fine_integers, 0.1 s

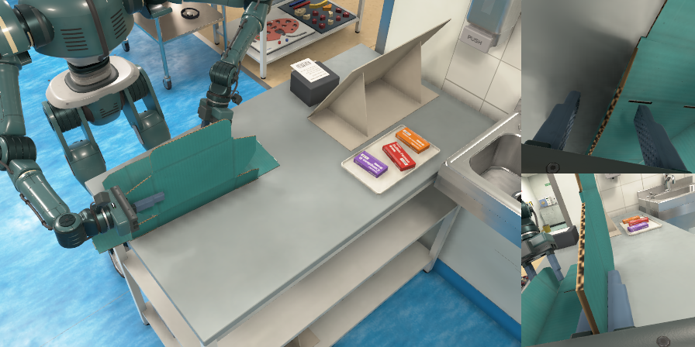R 600 -111 1002, 8 99 -9, 100 -8 -3, 3. L 429 137 895, 17 -43 -89, 98 -1 19, 56. Base. Camera 1345 -377 1888, -54 41 -73, 61 79 -1
60022,-11118,100183,-13467,-12055,-11964,253,42902,13712,89541,19480,18493,-2503,5618,0,0,0

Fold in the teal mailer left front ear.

60032,-11034,99797,-13514,-12059,-11906,0,45451,17344,89419,20220,17833,-2179,5618,-5,2,-1
